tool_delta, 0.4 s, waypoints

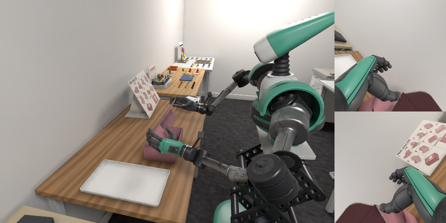R 57 448 1159, -82 -13 -56, -54 -16 83, 73, tips 15 3 124, 21 91 126, 4 91 125, -13 91 122, -27 93 108. L -32 446 806, -44 -15 88, 88 15 46, 72, tips 15 -3 125, 21 -90 126, 4 -90 125, -12 -92 121, -27 -92 108. Base. Camera 1437, 0 40 92, 100 -1 0

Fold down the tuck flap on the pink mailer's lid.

R521496502518491468495t500503500i500499500m500499500r500497500l500497501 L482484505469490535495t500497500i500501500m500501500r500502500l500502501 B500500500
